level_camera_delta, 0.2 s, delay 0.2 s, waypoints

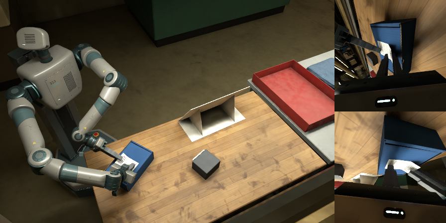R -224 1250 733, 20 69 70, -91 -14 40, 0. L -302 1243 781, 74 65 -17, -56 74 36, 14. Base. Camera 1348, -2 74 67, 100 3 0

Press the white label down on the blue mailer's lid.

R499502499500500500500 L490495505500501500500 B500500500
